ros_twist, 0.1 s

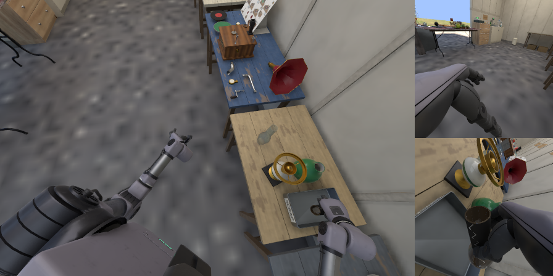R 461 -476 852, 19 -45 -87, 82 56 -11, 37, tips 14 16 124, 22 68 125, 5 68 125, -12 43 56, -28 40 51. L 441 366 777, 64 10 -77, 12 -99 -3, 96, tips 15 12 123, 26 -105 124, 5 -106 125, -16 -106 122, -40 -102 103. Base. Camera 209 30 1596, 33 21 -92, 53 -85 0

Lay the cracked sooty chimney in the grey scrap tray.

right_twist: {linear: {x: 0.005, y: -0.008, z: -0.157}, angular: {x: -0.04, y: -0.02, z: 0.00}}
right_gripper: {position: 0.022}
right_thumb: {thumb_x: 0.000, thumb_y: 0.000, thumb_z: 0.000}
right_index: {index_x: 0.000, index_y: 0.000, index_z: 0.000}
right_middle: {middle_x: 0.000, middle_y: 0.000, middle_z: 0.000}
right_ring: {ring_x: 0.000, ring_y: 0.000, ring_z: 0.000}
right_little: {little_x: 0.000, little_y: 0.000, little_z: 0.000}
left_twist: {linear: {x: 0.000, y: 0.000, z: 0.000}, angular: {x: 0.00, y: 0.00, z: 0.00}}
left_gripper: {position: 0.096}
left_thumb: {thumb_x: 0.000, thumb_y: 0.000, thumb_z: 0.000}
left_index: {index_x: 0.000, index_y: 0.000, index_z: 0.000}
left_middle: {middle_x: 0.000, middle_y: 0.000, middle_z: 0.000}
left_ring: {ring_x: 0.000, ring_y: 0.000, ring_z: 0.000}
left_little: {little_x: 0.000, little_y: 0.000, little_z: 0.000}
cmd_vel: {linear: {x: 0.000, y: 0.000}, angular: {z: 0.00}}
